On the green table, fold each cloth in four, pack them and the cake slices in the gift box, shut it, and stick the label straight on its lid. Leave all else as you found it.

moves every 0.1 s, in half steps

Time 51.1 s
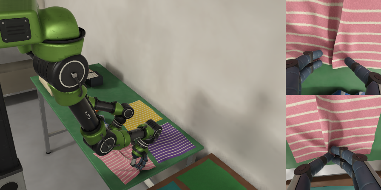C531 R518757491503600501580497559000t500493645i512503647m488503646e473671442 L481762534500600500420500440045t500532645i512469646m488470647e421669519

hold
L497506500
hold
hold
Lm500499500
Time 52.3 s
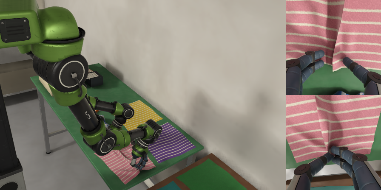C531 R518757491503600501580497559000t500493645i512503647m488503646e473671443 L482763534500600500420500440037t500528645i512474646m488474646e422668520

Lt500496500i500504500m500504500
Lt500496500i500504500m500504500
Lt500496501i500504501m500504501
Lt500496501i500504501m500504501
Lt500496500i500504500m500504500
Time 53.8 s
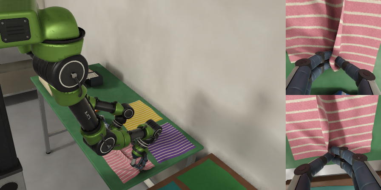C531 R518757491503600501580497559000t500493645i512503647m488503646e473671442 L482763534500600500420501440002t500511645i512492647m488492647e422668520

Lt500495500i500505500m500505500
Lt500499500i500506500m500506500
Lt500500499i500501499m500506499
Lt500486494i500511495m500510495
Lt500475487i500518490m500517490
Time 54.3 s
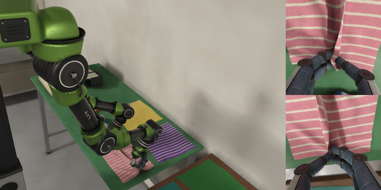C531 R518757491503600501580497559000t500493645i512503647m488503646e473671442 L482763534500600500420500440000t500510645i512496646m488497647e422668520

Lt500469482i500523487m500522487
hold
hold
hold
Lt500472483
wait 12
R500496500503500497500 L500494503503500497500
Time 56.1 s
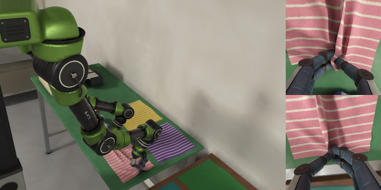C531 R518757491503600501580497559000t500493645i512503647m488503646e473671442 L482763534500600500420500440000t500509645i512497646m488496646e422668520

R501492501506498495500 L505482506505500493500
R503486503508498490500 L512464510508502488500
R505476506510500488500 L518448514512502484500
R508468506511500485500 L519440515514500482500
R512462510512500484500 L522438515515500481500i500520489
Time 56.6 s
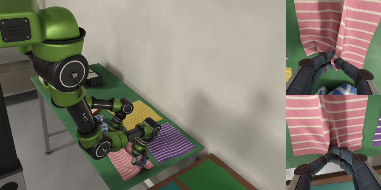C531 R519753492511599508579487559000t500493645i512503647m488503646e469673439 L485754536510599507420512441000t500509645i512497645m488496646e416671517

R516456512514500482500 L525440518515500481500
R520448516514500482500 L525440518515500481500
R525444518514500482500 L526442520512500481500
R526440520514500482500 L523444519512500481500
R526440520514500482500 L523444519514500482500
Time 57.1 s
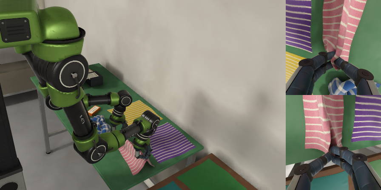C531 R524743496522596517577472558000t500493645i512503647m488503646e465674435 L491743540522596516423527443000t500509645i512498645m488496646e410673515

R526440520514500482500 L526442520514500482500
R526442520514500482500 L526442520514500482500
R527442521512500484500 L526444520512500484500
R523450517511500485500 L522452518512500486500
R518462514508500488500 L518462514509500489500
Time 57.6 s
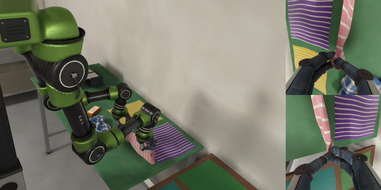C531 R531730501534590526572457554000t500493645i512503647m488503646e464675434 L497730545534590525427543446000t500509645i512498645m488496646e408674515

R510478508 L511476509
hold
R500494500501500499500
L499498499501500499500
R499498499
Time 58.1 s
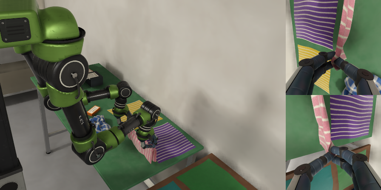C531 R532728502536589527571455553000t500493645i512503647m488503646e464675434 L498728546536589527428545447000t500509645i512498645m488496646e408674515

hold
hold
hold
hold
hold
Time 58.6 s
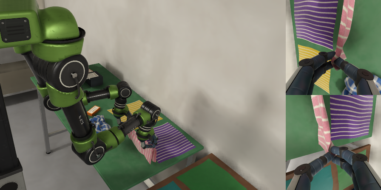C531 R532728501536589527571455553000t500493645i512503647m488503646e464675434 L498728546536589527428545447000t500509645i512498645m488496646e408674514

hold
hold
hold
hold
hold
